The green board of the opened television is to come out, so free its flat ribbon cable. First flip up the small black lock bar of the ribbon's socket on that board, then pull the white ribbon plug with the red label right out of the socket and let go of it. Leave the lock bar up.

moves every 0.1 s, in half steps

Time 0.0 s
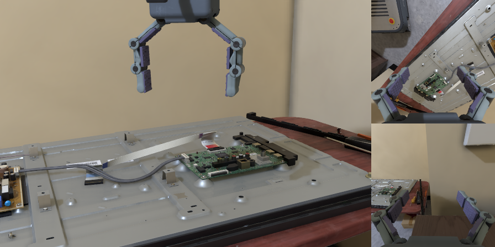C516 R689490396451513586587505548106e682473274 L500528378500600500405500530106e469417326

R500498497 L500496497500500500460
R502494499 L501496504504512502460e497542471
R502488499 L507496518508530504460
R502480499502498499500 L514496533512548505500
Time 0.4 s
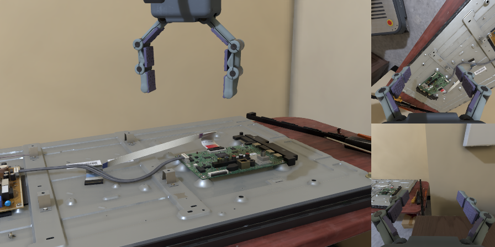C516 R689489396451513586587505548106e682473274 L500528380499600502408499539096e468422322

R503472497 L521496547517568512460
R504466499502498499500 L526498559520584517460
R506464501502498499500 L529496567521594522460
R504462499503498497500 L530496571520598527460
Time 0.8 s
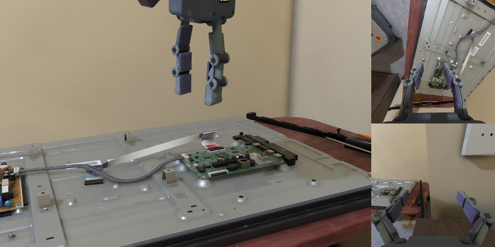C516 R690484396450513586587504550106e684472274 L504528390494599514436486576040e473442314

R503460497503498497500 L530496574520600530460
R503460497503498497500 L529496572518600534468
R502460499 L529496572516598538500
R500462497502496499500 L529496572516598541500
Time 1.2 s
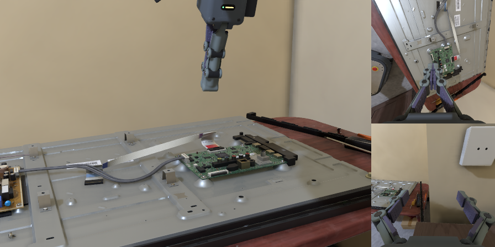C516 R690478396450512586586502550106e686470273 L509527402488595528491471595000e484459312

R500462497 L530496571514596545500
R499462496503496497500 L529494572511594548500
R499462496 L529494572511592551500
R497462497503498497500 L529494572509592555500
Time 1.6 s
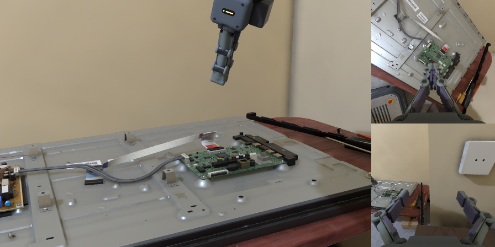C516 R690472396448512585585501552106e688469273 L514527415482589542549471582000e496470314

R497462497502498499500 L529494572507590559500
R496464495502496499500 L528494568507586562500
R496468495502496499500 L524494561505574556500
R496474495 L521496547504558546500
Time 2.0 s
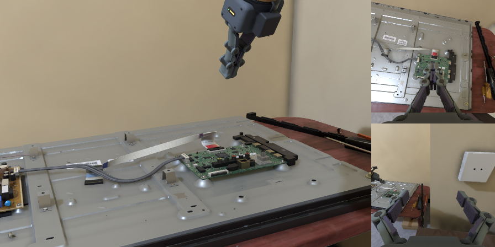C516 R690467396447512584585500553106e690467272 L518527425477582553584489553000e508476317

L511496529504536530500
hold
L500498503
hold
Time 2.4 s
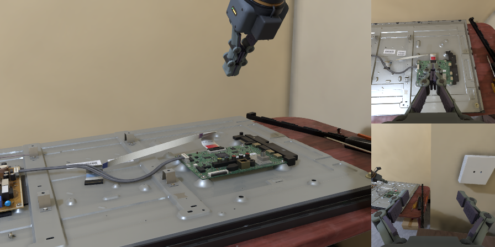C516 R690465396447512584584499554106e691466272 L520526429476578558592500539000e512477318

R500498497
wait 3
R499496496 L497496497
hold
hold
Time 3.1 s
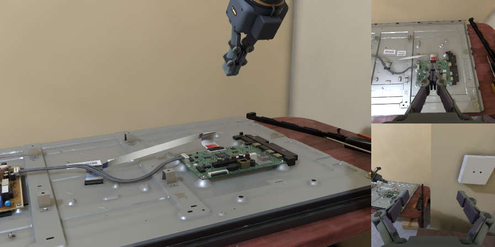C516 R690465395447512584584499554106e691466272 L519526429475578558592500539000e511477317

hold
hold
R499502498e500506503 L500502497e500506503
R499514498e500518503 L500514497e500516503
R499530498e500534503 L500530497e500534503
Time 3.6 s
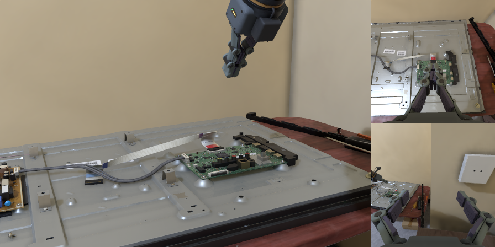C516 R690465395447512584584499554106e691467272 L519527429476578558592500539000e511478317

R499546498e498548504 L499548498e503546503
R500562497e495556504 L500562500e505554503
R500564497e495558504 L500564500e505556503
R500558497e497556503 L499558498e504556502
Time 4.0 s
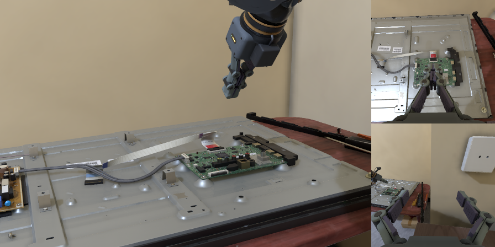C516 R690476395447512584584500554106e691475272 L519538429476578558592500539000e512486317

R499552498e498556504 L499554498e501554502
R499548498e500554503 L499550498e500554503
R499552498e500556503 L499552498e501554502
R499550498e500554503 L500550497e500554503
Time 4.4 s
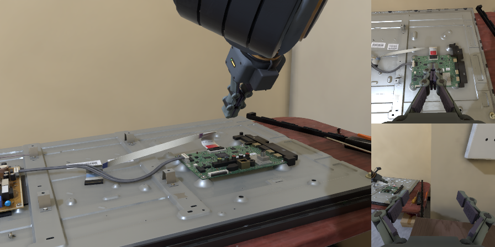C516 R690485395447512584584499554106e691485272 L519547429476578558592500539000e512495317

R499550498e500554503 L500548497e500554503
R499540498e504552502 L500540497e497552503
R500526497e504538502 L499526498e495540504
hold
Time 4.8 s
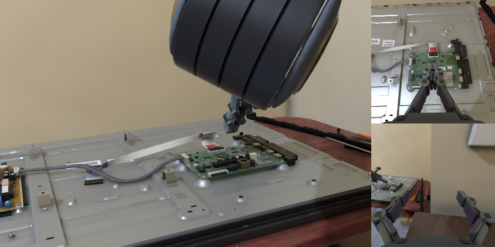C516 R690492395447512584584500554106e691493272 L519553429476578558592500539000e511504317

hold
hold
L498502504499500498500
R499500498 L489514525489500496500
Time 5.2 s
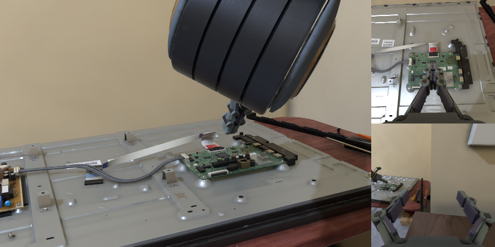C516 R690492395447512584584499554106e692494272 L519554429476578557592500539000e511505317

L480526551480498491500
L470538574473496489500
L468546581470498486500
L472542570470500486500
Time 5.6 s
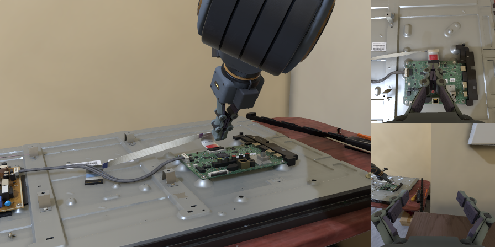C516 R690492396447512584584500554106e691494272 L514561441480588544592500540000e516501333

L480536551470500486500
L490526526
L498520507
L502514496
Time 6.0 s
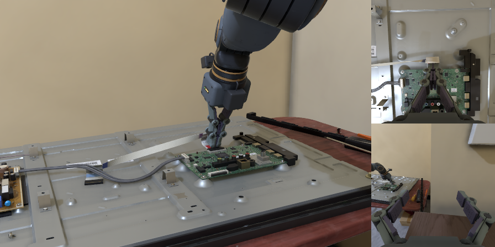C516 R690492395447512584584500554106e691494272 L513565446485593534592500540000e521493347

L502506493500500500500
L502504490
L504504489499500498500
hold
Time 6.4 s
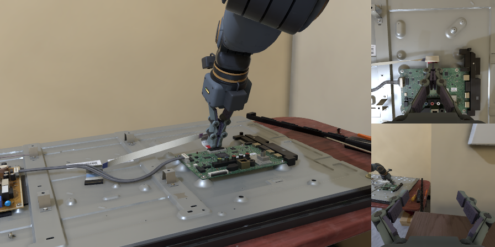C516 R690492395447512584584499554106e691494272 L513566445485593535592500540000e521494346

L502502490
L502500490
L503498487
L503496487
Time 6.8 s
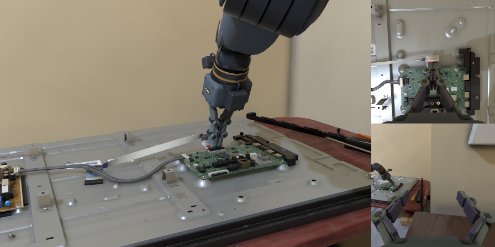C516 R690492396447512584584499554106e691494272 L513565445485592535592500540000e521494345

L504496486
L504498486
L504500486
L503500487
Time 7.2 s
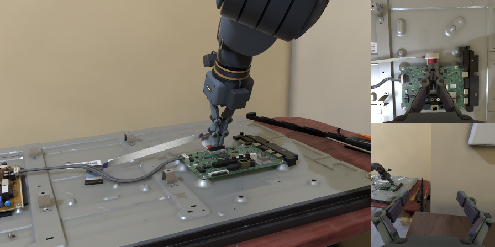C516 R690492395447512584584499554106e691494272 L514565443485593535592500540000e520495344

L502498490
L501490492504500502500
L501482492508500504500
L501482492508500504500
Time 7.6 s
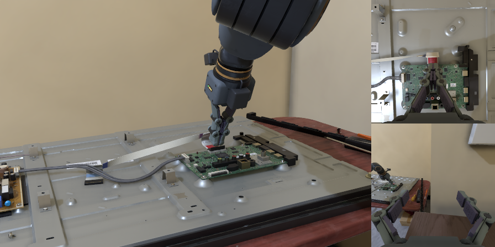C516 R690492395447512584584499554106e691494272 L514563443484591537592500540000e519497342

hold
hold
hold
hold
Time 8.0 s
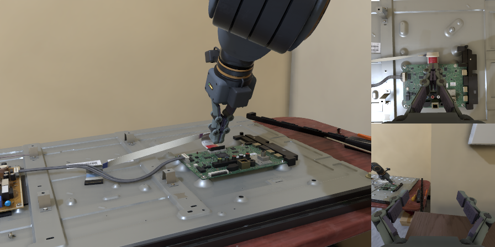C516 R690492395447512584584499554106e691494272 L514562442483591538592500540000e518497340

hold
L500492497514500507540
L501488494529500513540
L501490494538500518540
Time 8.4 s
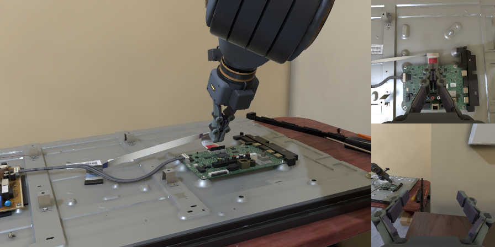C516 R690492395447512584584499554106e691494272 L514562442480586546592500540002e518499337

L502496496541500518540
L500504503531500513540
L498512507
L494520515
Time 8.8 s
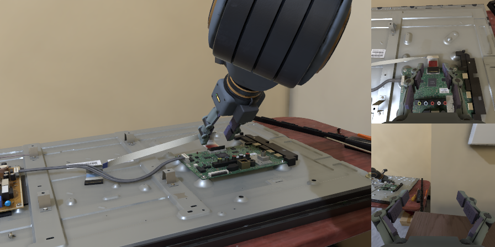C516 R690492395447512584584499554106e691494272 L514563443474576559592500540046e518503330

L491524520
L489526522
L490524519
L493516511
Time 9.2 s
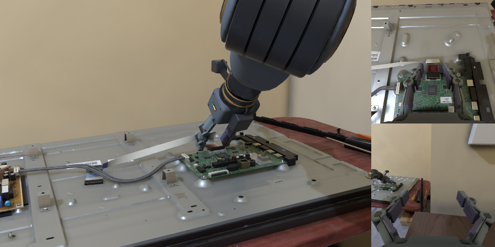C516 R690492395447512584584499554106e691494272 L512567447474576560592500540046e520502334

hold
hold
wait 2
L499498498500500500460
L499498498500500500460
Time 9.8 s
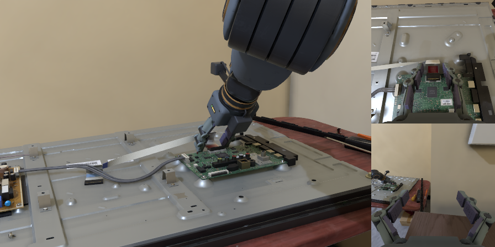C516 R690492395447512584584499554106e691494272 L512568447474576560592500540046e521501335

L499498498500500500460
hold
L500498500500500500463
hold
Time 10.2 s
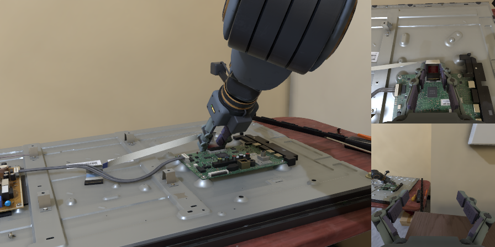C516 R690492395447512584584499554106e691494272 L512568447474576560592500540030e521501335

hold
hold
L500496497
L500492497
L500486497
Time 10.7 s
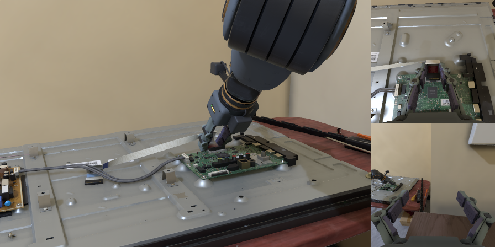C516 R690492396447512584584500554106e691494272 L512568447474576559592500540029e521501335

L499482498
L498476501
L498480501
L493488511
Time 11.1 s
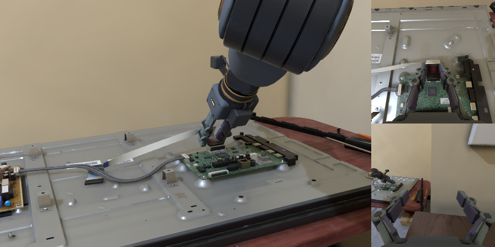C516 R690492395447512584584499554106e691494272 L512565447474576560592500540029e520501335

L489494525
L484500531
L484508534
L486514530
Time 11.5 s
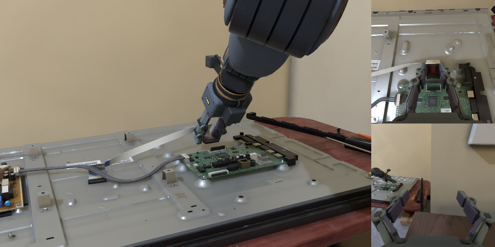C516 R690492395447512584584499554106e691494272 L509566453474576559592500540029e521499340

L491520520
L495520509
L497516503
L500510500
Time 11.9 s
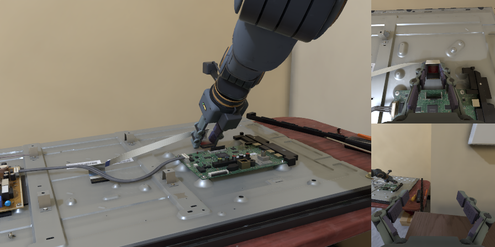C516 R690492395447512584584499554106e691494272 L508569455474576560592500540029e524496345

hold
hold
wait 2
L500500497500500500521
hold
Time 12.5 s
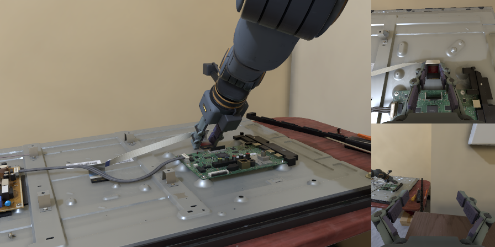C516 R690492395447512584584499554106e691494272 L508569455474576560592500540029e524495346

hold
hold
hold
hold
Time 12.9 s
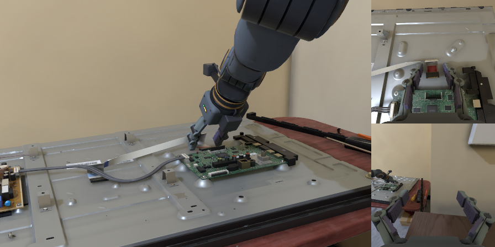C516 R690492395447512584584499554106e691494272 L509570455474576560592500540050e525495345

L501492494
L504482486
L511464473
L518442456
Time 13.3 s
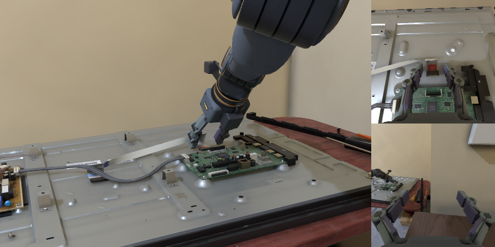C516 R690492396447512584584500554106e691494272 L509567453474576560592500540050e523498342

L524424441
L529410429
L531408428
L530414433
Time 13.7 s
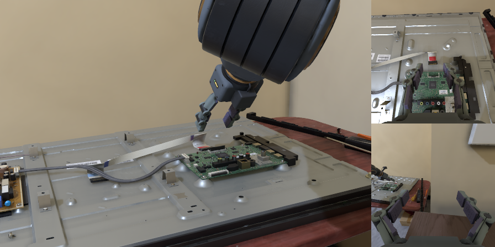C516 R690492395446512584584499554106e691494272 L514554443474576560592500540050e515502329

L522434448
L513462469
hold
hold
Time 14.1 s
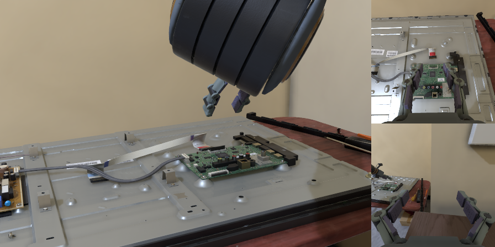C516 R690492395447512584584499554106e691494272 L517546436474576560592500540050e511503323

hold
hold
hold
hold
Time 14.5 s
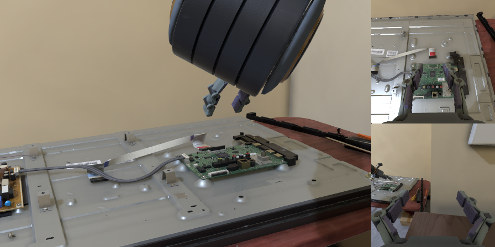C516 R690492395447512584584499554106e691494272 L517546436474576560592500540050e511503323

hold
hold
hold
hold
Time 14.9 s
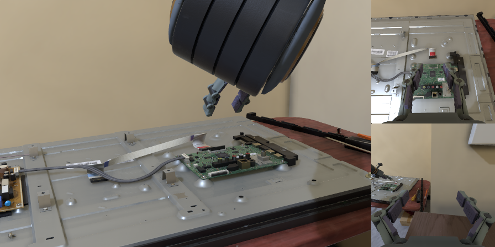C516 R690492395447512584584499554106e691494272 L517546436474576560592500540050e511503323

done
